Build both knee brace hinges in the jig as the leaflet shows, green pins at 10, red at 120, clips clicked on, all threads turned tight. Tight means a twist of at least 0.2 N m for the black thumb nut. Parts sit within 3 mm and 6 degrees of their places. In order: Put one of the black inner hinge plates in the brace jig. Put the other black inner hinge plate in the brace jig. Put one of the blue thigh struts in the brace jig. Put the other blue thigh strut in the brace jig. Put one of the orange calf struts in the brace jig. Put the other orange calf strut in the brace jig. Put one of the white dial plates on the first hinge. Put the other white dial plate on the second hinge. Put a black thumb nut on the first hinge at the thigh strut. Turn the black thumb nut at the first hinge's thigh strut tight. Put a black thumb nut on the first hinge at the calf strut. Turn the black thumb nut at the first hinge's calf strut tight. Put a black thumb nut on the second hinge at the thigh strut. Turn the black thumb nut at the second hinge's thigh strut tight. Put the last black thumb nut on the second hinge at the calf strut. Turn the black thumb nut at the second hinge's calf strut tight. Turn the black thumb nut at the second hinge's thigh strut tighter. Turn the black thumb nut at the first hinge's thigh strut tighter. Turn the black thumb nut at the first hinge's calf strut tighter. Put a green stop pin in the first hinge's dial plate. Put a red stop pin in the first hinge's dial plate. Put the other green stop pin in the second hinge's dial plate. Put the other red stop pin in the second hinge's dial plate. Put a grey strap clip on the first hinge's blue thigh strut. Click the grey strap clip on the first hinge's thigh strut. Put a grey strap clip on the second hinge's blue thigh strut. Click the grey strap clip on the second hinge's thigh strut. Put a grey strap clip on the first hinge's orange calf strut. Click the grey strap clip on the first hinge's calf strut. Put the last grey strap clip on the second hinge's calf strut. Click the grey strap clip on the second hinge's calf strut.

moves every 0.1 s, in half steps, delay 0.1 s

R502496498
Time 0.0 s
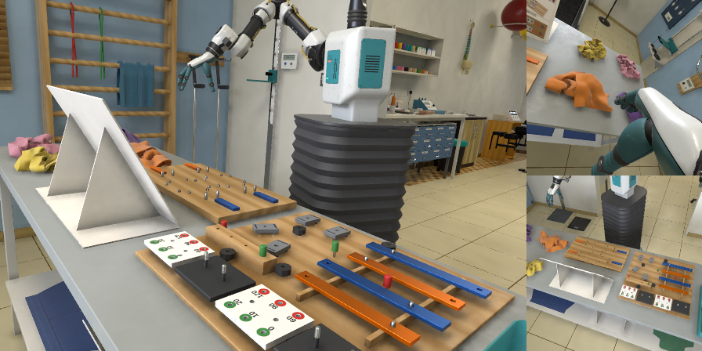C514 R439512624500600500406500466096t515488623i521606624m504606625r487607622l472604602e512422682

hold
Ri501500500r500489501l500498501
Ri502500500m501500500r500458494l502476507
Ri502500500m502500500r502437467l506446496
Rm502500500r503451448l507440468
Rl505463455
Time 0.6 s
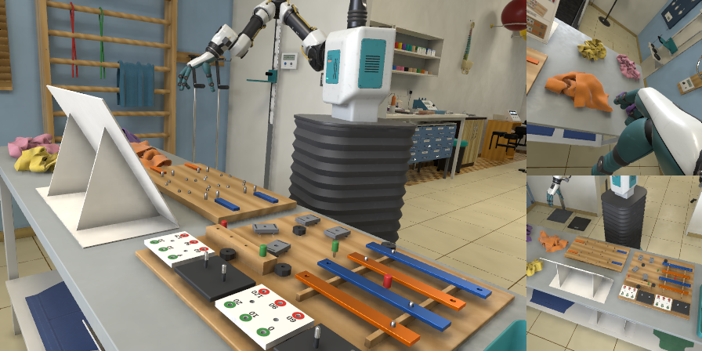C514 R439512624500600500406500466096t515488623i523605624m505606625r488561612l474575609e512422682

Rl501490466
Rl500500486
Rr500500498l500502495
Rr500501496l500501497 B500502503
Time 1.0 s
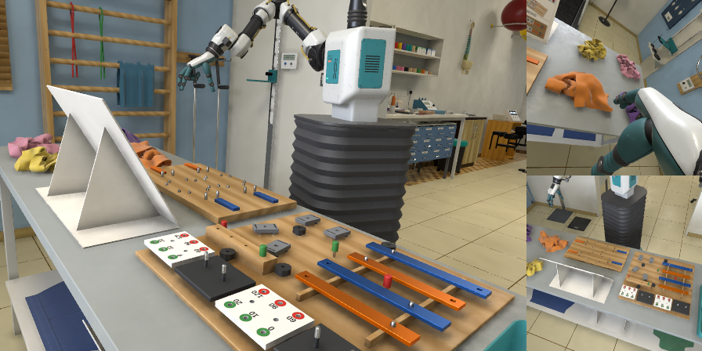C514 R439512624500600500406500466096t515488623i523606624m506606625r490540571l478538563e512422682

B502506509
B503512518
R503498493 B504518528
B506524538
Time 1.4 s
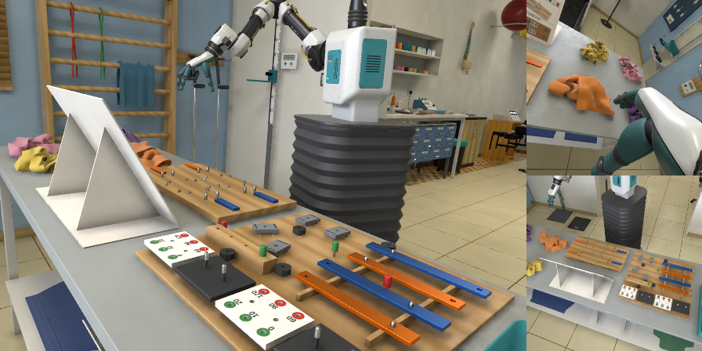C514 R439512619500600499407500464096t515488623i523606624m506606625r490541567l478539560e510421678

B507530546
B508536555
B508540562
B509544568
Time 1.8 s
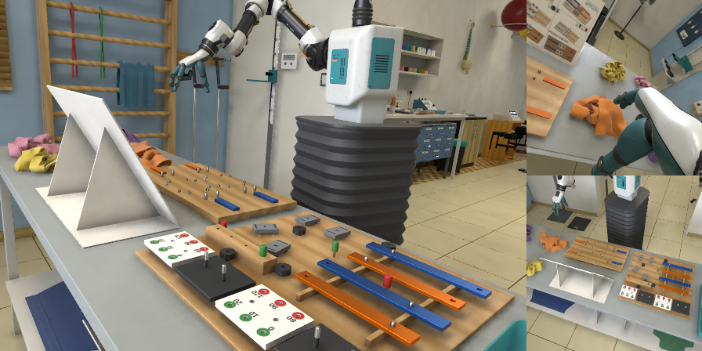C514 R439512588500600500412500452096t515488623i523606624m506606625r490541567l478539560e501421656

B509548573
B510551578
B510553583
B510554585
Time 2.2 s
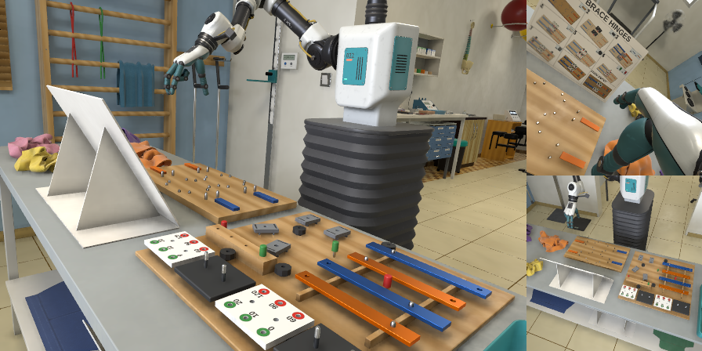C514 R449512534500600500426500433096t515488623i523606624m506606625r490541567l478539560e494421609

B510556586
B511556585
B511556585
B510554583
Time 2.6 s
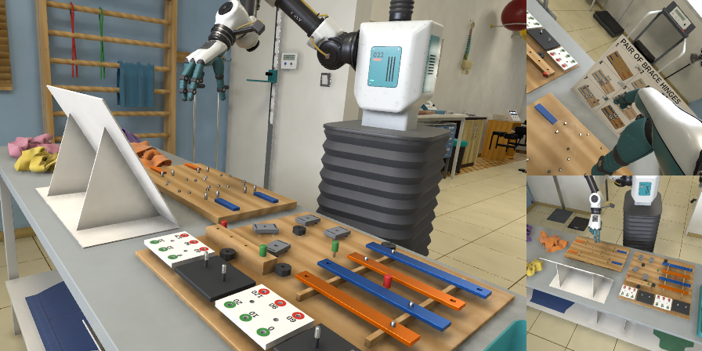C514 R473512481500600500445500417096t515488623i523606624m506606625r490541567l478539560e498422565

B509550578
B509548574
B509545570
B509541564
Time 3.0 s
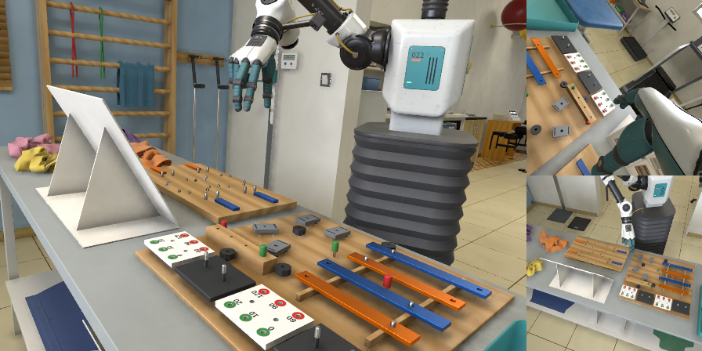C514 R501512444500600500462500408096t515488623i523606624m506606625r490541567l478539560e506422537

B508536556
B507531548
B505525539
B504519530
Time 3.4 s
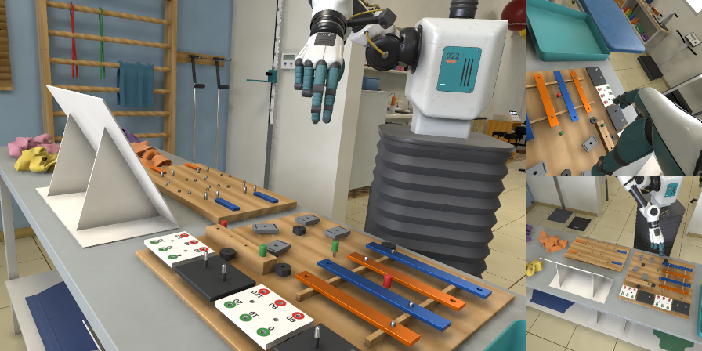C514 R531512417500600501478501402096t515488623i523606624m506606625r490541567l478539560e520422510

B503513520
B502507510
hold
hold
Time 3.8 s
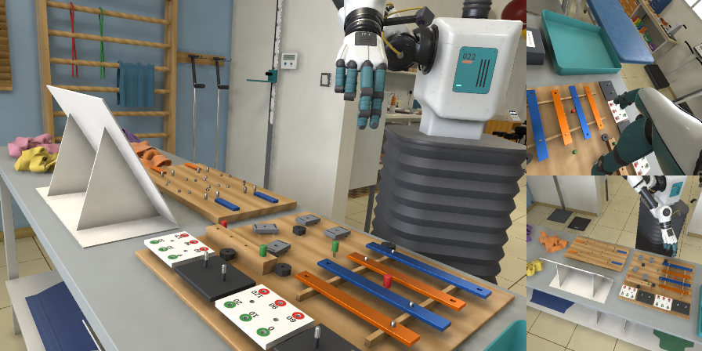C514 R543512409500600500484500401096t515488623i523606624m506606625r490541567l478539560e526422501

hold
hold
hold
hold
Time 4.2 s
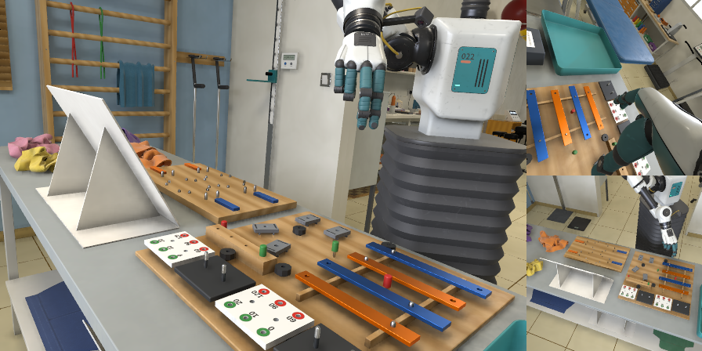C514 R542512409500600500484500401096t515488623i523606624m506606625r490541567l478539560e526422500

R500496500
R496492499498502500500
R489488496496502501500
R485484495494502501500
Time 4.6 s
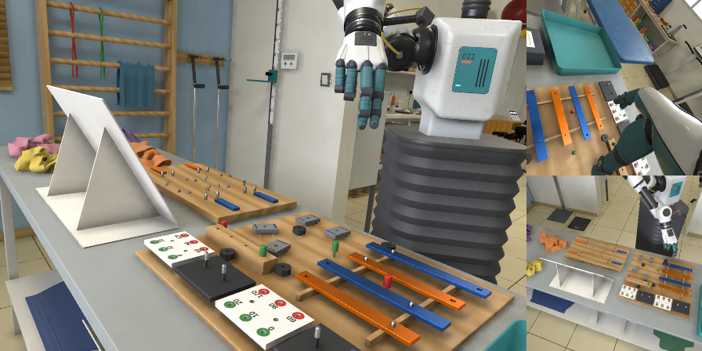C514 R542512409500600500484500401096t515488623i523606624m506606625r490541567l478539560e526422501

R479480494492504501500
R472476491488506502500
R464472490486506503500
R457468489486506503500
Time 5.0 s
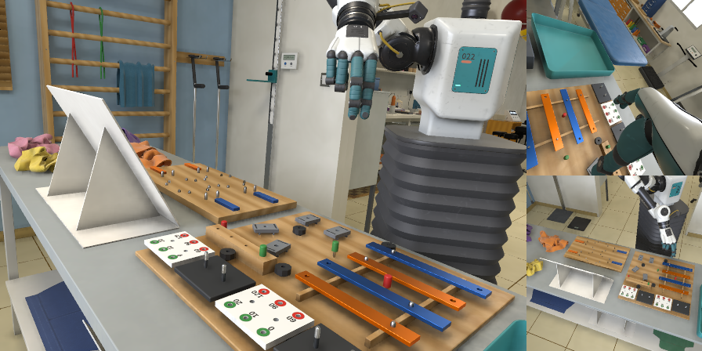C514 R538509407499600495481495402096t515488623i523606624m506606625r490541567l478539560e523425504

R452466491486508501500
R446466492484510501500
R440468495484512501500
R434468496484512503500
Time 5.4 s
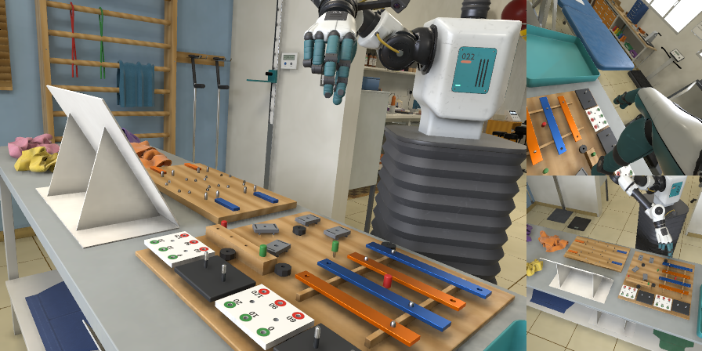C514 R528503405498599485476485404096t515488623i523606624m506606625r490541567l478539560e517432511

R431468498482514503500
R429472501482514501500
R425478503484516499500
R424486506486518499500
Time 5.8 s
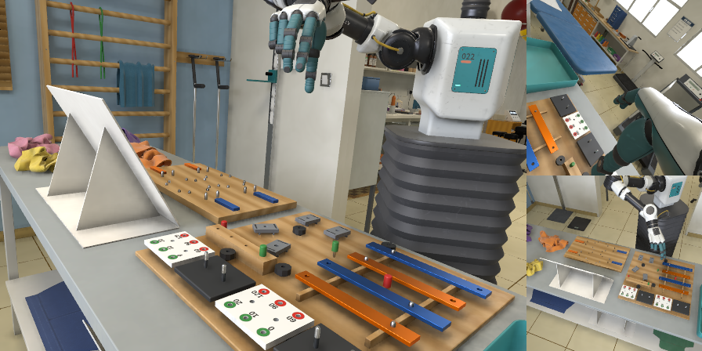C514 R513497404495596473468473409096t515488623i523606624m506606625r490541567l478539560e510445519

R424492508486520499500
R426500509487520498500
R429510511489518496500
R435520512491518494500
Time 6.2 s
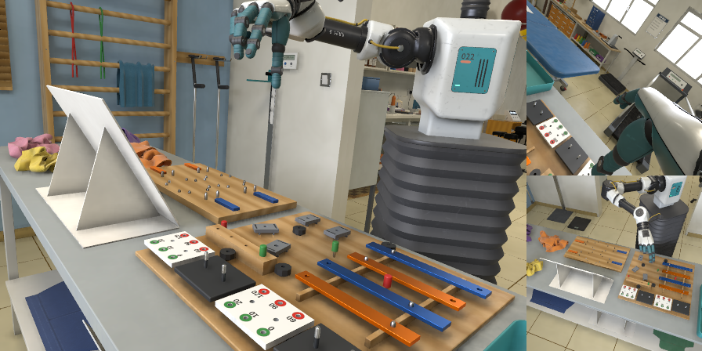C514 R497496405493593465456465417096t515488623i523606624m506606625r490541567l478539560e506462524

R441530511490518492500
R448538507494518491500
R460548501496516491500e516604485
R469554499498516490500
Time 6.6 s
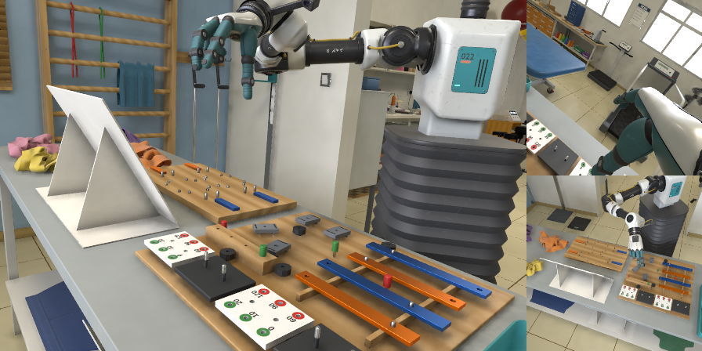C514 R485502407494592460444464425096t515488623i523606624m506606625r490541567l478539560e506485524

R480562493499514486500
R490564490501512486500
R503566483503508485500
R514568479506506487500
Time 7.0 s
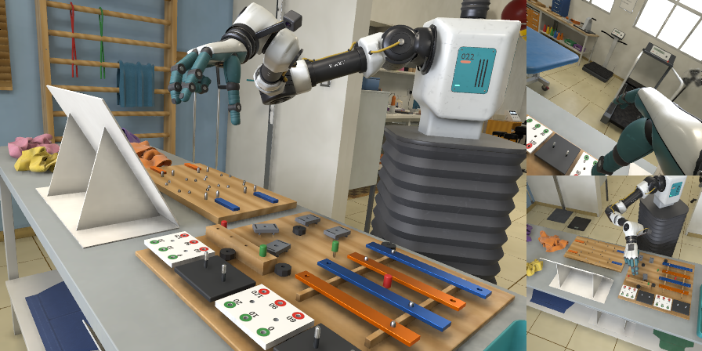C514 R480514406499592460435469431096t515488623i523606624m506606625r490541567l478539560e511504518

R522564478509504492500
R527560479514500499500
R529554480517498505500
R535548479520496507500
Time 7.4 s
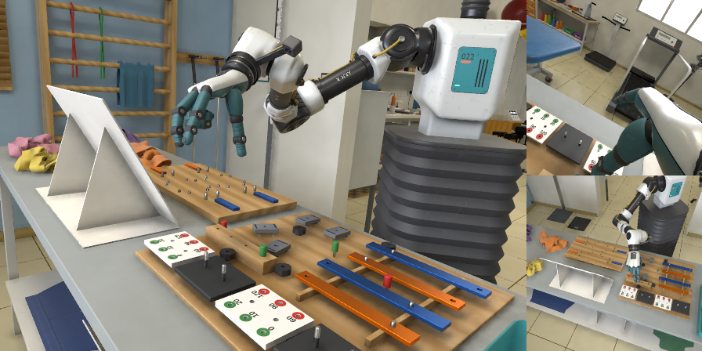C514 R483528401503594466431478431096t515488623i523606624m506606625r490541567l478539560e520520507

R541542480520494507500
R545536480519492505500
R549532479519492505500
R551526479519492503500
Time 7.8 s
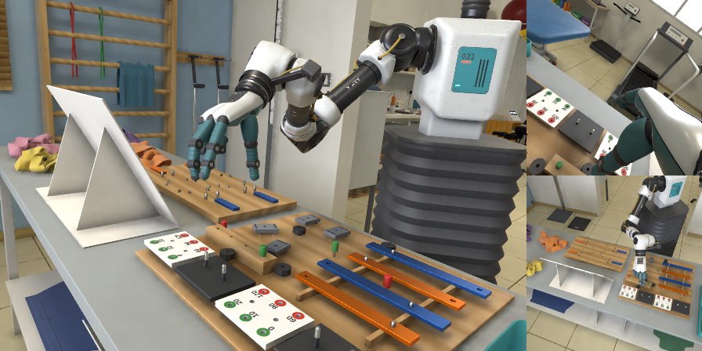C514 R490538398501598479435485426096t515488623i523606624m506606625r490541567l478539560e531529495

R553522480517492503500
R550516483514490501500
R546512484513490502500
R544508486513492502500
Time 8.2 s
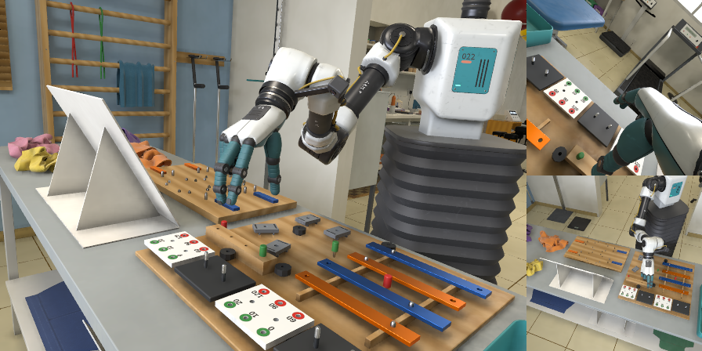C514 R501543393501600492440493420096t515488623i523606624m506606625r490541567l478539560e543533483

R541504489510492500500
R533502490508494501500
R525500493506496501500
R520500496504496501500
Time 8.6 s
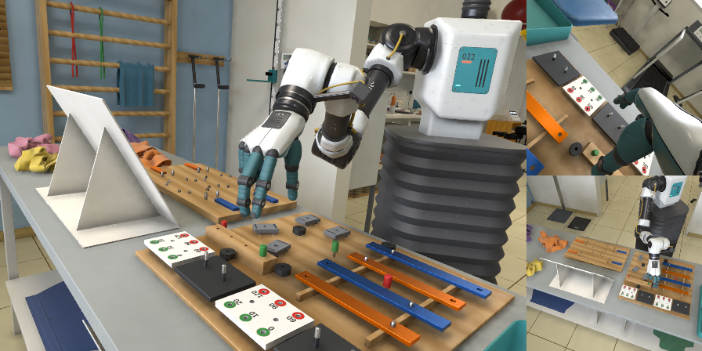C514 R508545391500600498444499417096t515488623i523606624m506606625r490541567l478539560e549534477

hold
R506496501
hold
hold
hold
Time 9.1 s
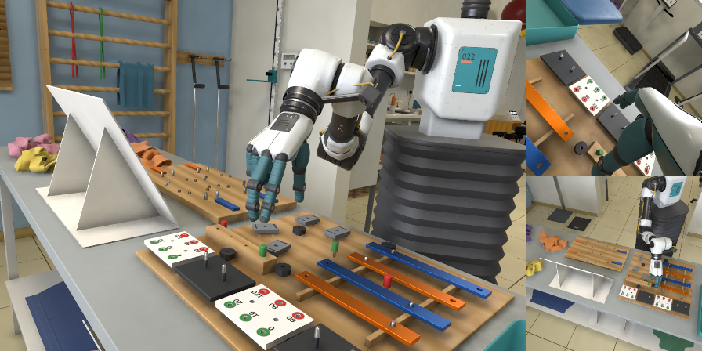C514 R510545391500600500445500416096t515488623i523606624m506606625r490541567l478539560e550534477

hold
R504492501
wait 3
R481496495500508500500t500505501i500494501m500495500
R457498487502516500500
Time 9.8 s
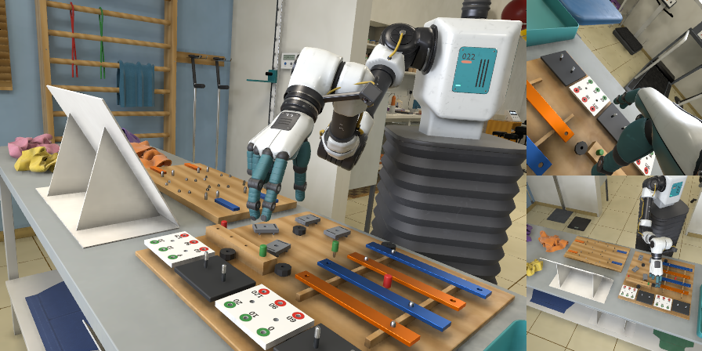C514 R510545391500600500445500416096t515488623i523606624m506606625r490541567l478539560e550534477

R427512477502526500500t500504501m500495500
R411530471500532500500t500506501i500498500m500499500r500500499l501500499
R409550472500532500500t500501500i501500500m500499500
R420560474498530502500
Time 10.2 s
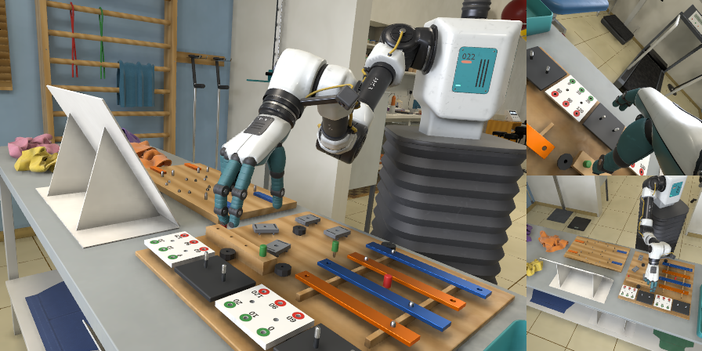C514 R495549386501600501431501428090t515495625i523599625m506601625r490541566l479539560e548526469

R448558483498520502500i500501500
R474548492498510502500
R494528499
R500510502
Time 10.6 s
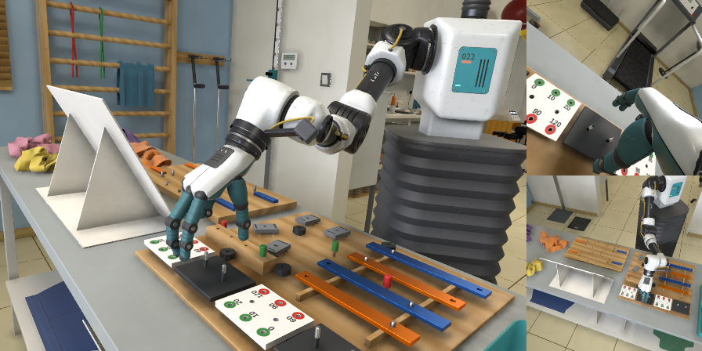C514 R486560382501600501423501436091t515494624i524600625m506601625r490541566l479539559e548522465

hold
hold
R502494502500502500500
hold
